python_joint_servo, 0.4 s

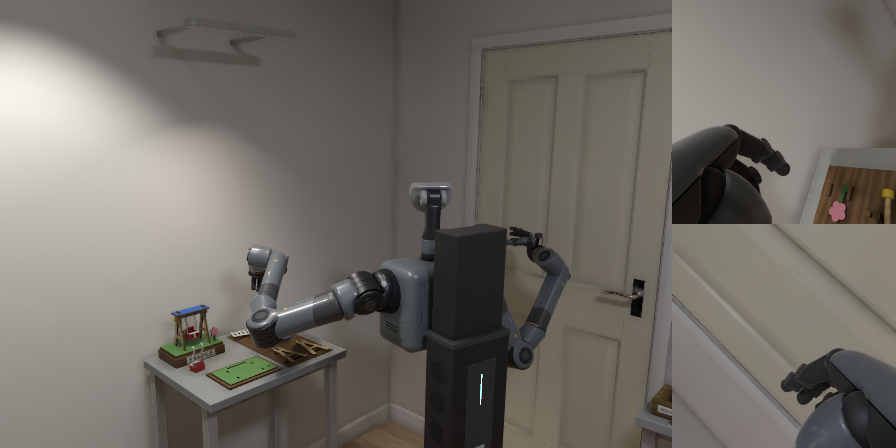R joints -17 12 91 127 -82 65 -139, 243 -532 353, 94 35 3, 34 -92 21, 96, tips 17 -13 122, 29 106 123, 6 107 125, -18 107 121. L joints 26 67 -11 113 65 -69 6, 611 314 156, 15 7 -99, -88 46 -10, 57, tips 17 3 124, 28 -96 125, 6 -44 74, -13 -40 66. Torso joints 509. Base. Camera -1169 1048 776, 85 -50 -18, -51 -86 0
right.servo_j([-0.293, 0.205, 1.582, 2.225, -1.427, 1.130, -2.434])
right.gripper.move(0.096)
right.move_thumb(0.017, -0.013, 0.122)
right.move_index(0.029, 0.106, 0.123)
right.move_middle(0.006, 0.107, 0.125)
right.move_ring(-0.018, 0.107, 0.121)
left.servo_j([0.447, 1.162, -0.197, 1.977, 1.127, -1.204, 0.105])
left.gripper.move(0.057)
left.move_thumb(0.017, 0.003, 0.124)
left.move_index(0.028, -0.096, 0.125)
left.move_middle(0.006, -0.044, 0.074)
left.move_ring(-0.013, -0.040, 0.066)
torso.move(0.509)
base.move(0.000, 0.000, 0.000)

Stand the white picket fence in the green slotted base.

left.servo_j([0.491, 1.129, -0.206, 1.798, 1.339, -1.154, -0.363])
left.gripper.move(0.059)
left.move_thumb(0.017, 0.005, 0.124)
left.move_index(0.029, -0.097, 0.125)
left.move_middle(0.006, -0.044, 0.075)
left.move_ring(-0.013, -0.041, 0.067)
